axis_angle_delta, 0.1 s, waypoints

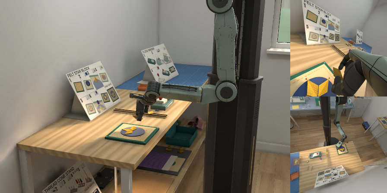R 149 -413 68, 4 -26 -96, -72 -67 16, 14, tips 22 32 129, 24 77 131, 8 53 80, -14 50 71. Base. Camera 1577 791 746, -75 -60 -29, -63 78 0

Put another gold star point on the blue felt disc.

position: 4.3 3.1 -1.4; rotation: 0.30 -0.18 -0.94 20.2; gripper: 1.1; thumb: 0.0 0.1 -0.1; index: 0.1 -0.3 -0.1; middle: 0.0 0.0 0.0; ring: 0.0 0.0 0.0
base: 0.1 0.0 0.0
